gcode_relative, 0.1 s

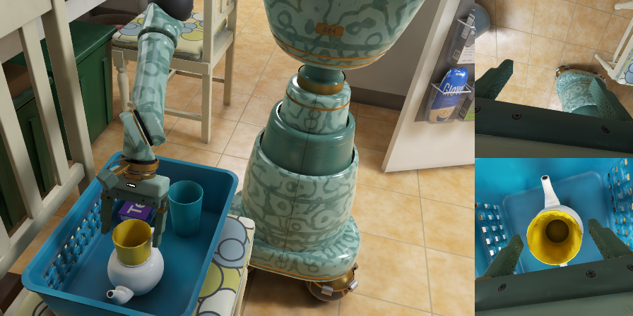R 575 -280 655, 39 -1 -92, 1 -100 1, 94. L 503 362 926, 0 0 -100, 0 -100 0, 110. Camera 1069 19 1288, -77 -16 -62, -26 96 7

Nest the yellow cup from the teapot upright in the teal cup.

T1 G91 G1 X0.0 Y0.0 Z0.0 A0.0 B0.0 C0.0 S65.0
